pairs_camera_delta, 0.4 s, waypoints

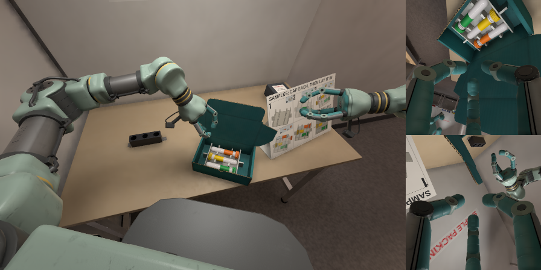R 331 -87 521, -90 1 44, -43 -22 -88, 30, tips 0 -23 146, 20 12 147, -20 12 147. L 20 -20 585, 49 58 64, -73 -13 67, 24, tips 0 22 145, 16 -10 144, -17 -10 144. Base. Camera 665, 0 -64 -77

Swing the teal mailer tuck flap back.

R: position x=-22 y=+1 z=+10 rotation rx=-0.1 ry=+0.0 rz=+0.0 grip=-1 index index_x=+0 index_y=+1 index_z=+0 middle middle_x=+0 middle_y=+0 middle_z=+0 | L: position x=-76 y=-76 z=-13 rotation rx=-3.9 ry=+19.7 rz=-7.0 grip=+10 thumb thumb_x=+0 thumb_y=+4 thumb_z=+2 index index_x=+5 index_y=-3 index_z=+2 middle middle_x=-5 middle_y=-3 middle_z=+2 | base forward=+0 left=+0 turn_left=+0.0
